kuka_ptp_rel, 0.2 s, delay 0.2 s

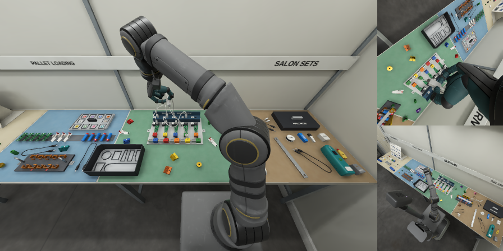R joints -7 22 56 56 -35 99 -38, 400 232 415, 24 -62 -75, 22 79 -58, 3, tips 16 27 91, 17 48 92, 5 38 53. Torso joints 548. Base. Head 0 48. Camera 18 159 699, 67 0 -74, 0 -100 0

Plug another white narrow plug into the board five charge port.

PTP_REL {A1 -5.28, A2 3.43, A3 -0.88, A4 -3.50, A5 -3.15, A6 0.72, A7 -2.48}
GRIP(0.0)
